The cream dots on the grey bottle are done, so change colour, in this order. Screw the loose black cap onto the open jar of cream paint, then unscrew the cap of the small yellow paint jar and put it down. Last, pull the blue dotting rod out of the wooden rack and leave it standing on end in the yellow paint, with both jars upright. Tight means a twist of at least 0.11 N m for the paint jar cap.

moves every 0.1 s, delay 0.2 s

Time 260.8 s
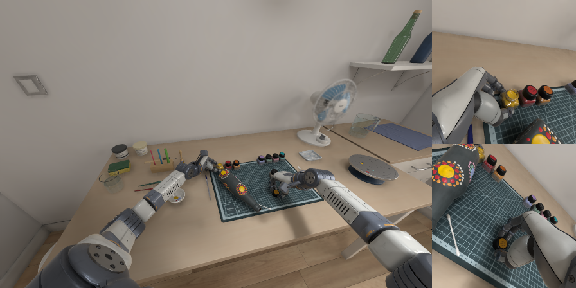C534 R567633349500600500469500595025t515528624i524567625m506567625r490543556l478542551e579572261 L502634388576563518523500403016t515475624i515432625m507455562r490457556l478458551e440601296

hold
hold
hold
hold
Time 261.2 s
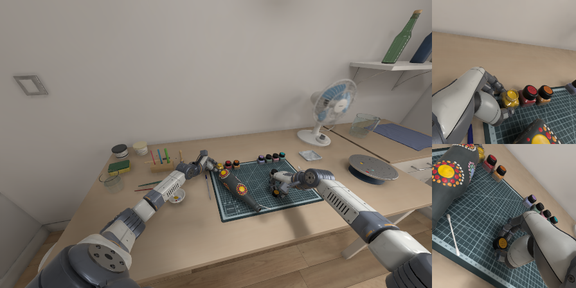C534 R567633349500600500469500595025t515528624i524567625m506567625r490543556l478542551e579572261 L502634388576563518523500403016t515475624i515432625m507455562r490457556l478458551e440601296

hold
hold
hold
hold
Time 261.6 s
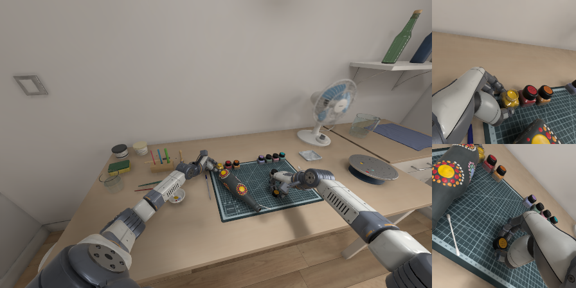C534 R567633349500600500469500595025t515528624i524567625m506567625r490543556l478542551e579572261 L502634388576563518523500403016t515475624i515432625m507455562r490457556l478458551e440601296

hold
hold
hold
hold
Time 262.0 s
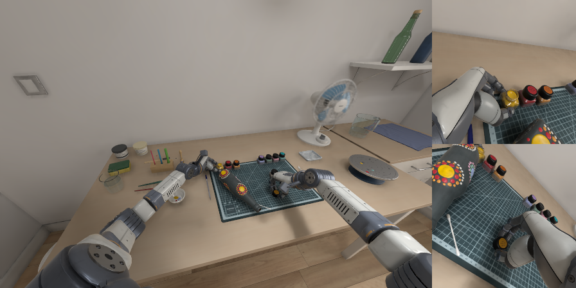C534 R567633349500600500469500595025t515528624i524567625m506567625r490543556l478542551e579572261 L502634388576563518523500403016t515475624i515432625m507455562r490457556l478458551e440601296

hold
hold
Lt503458482i508540481
hold
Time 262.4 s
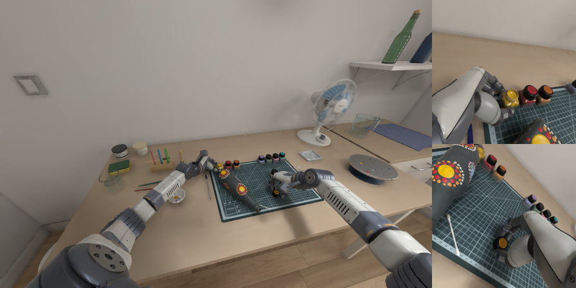C534 R567633349500600500469500595025t515528624i524567625m506567625r490543556l478542551e579572261 L502634388576563518523500403016t515475624i515432625m507455562r490457556l478458551e440601296

hold
hold
hold
hold
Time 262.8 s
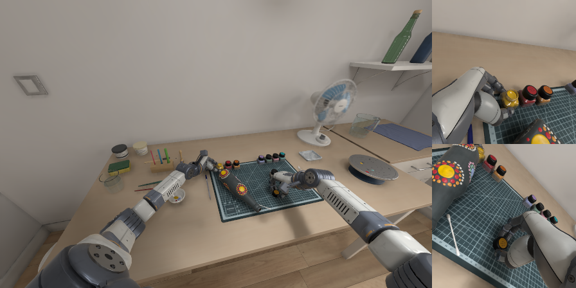C534 R567633349500600500469500595025t515528624i524567625m506567625r490543556l478542551e579572261 L502634388576563518523500403016t515475624i515432625m507455562r490457556l478458551e440601296

hold
hold
hold
hold
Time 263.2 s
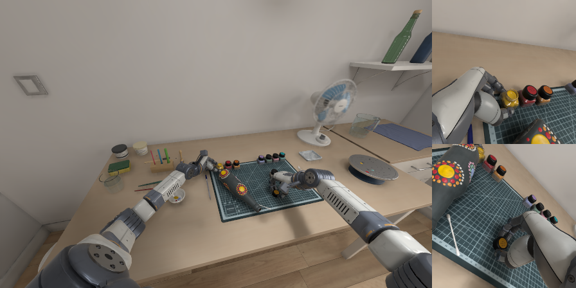C534 R567633349500600500469500595025t515528624i524567625m506567625r490543556l478542551e579572261 L502634388576563518523500403016t515475624i515432625m507455562r490457556l478458551e440601296

hold
hold
hold
hold
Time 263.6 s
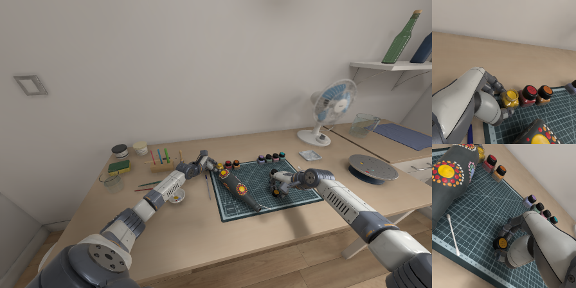C534 R567633349500600500469500595025t515528624i524567625m506567625r490543556l478542551e579572261 L502634388576563518523500403016t515475624i515432625m507455562r490457556l478458551e440601296

hold
hold
hold
hold
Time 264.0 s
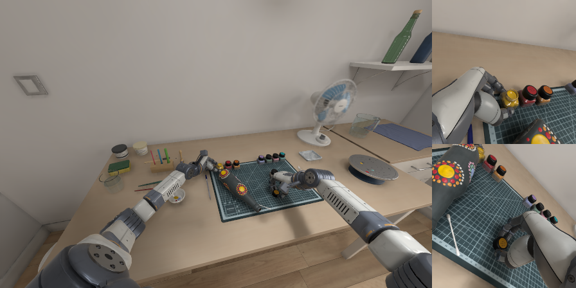C534 R567633349500600500469500595025t515528624i524567625m506567625r490543556l478542551e579572261 L502634388576563518523500403016t515475624i515432625m507455562r490457556l478458551e440601296

hold
hold
hold
hold
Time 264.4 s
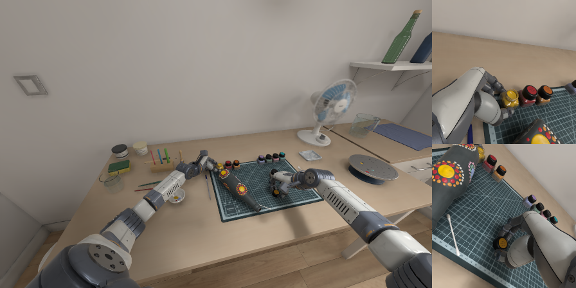C534 R567633349500600500469500595025t515528624i524567625m506567625r490543556l478542551e579572261 L502634388576563518523500403016t515475624i515432625m507455562r490457556l478458551e440601296

Rt501513497i498493499m501494498 Lt502460484i507539482
Rt500506499i499497499m500497499 Lt500480494i503520494
Rt500499500i501500500m499500500 Lt500501500i500499500
Rt500498500i501502500m499502500 Lt500502500i499498500
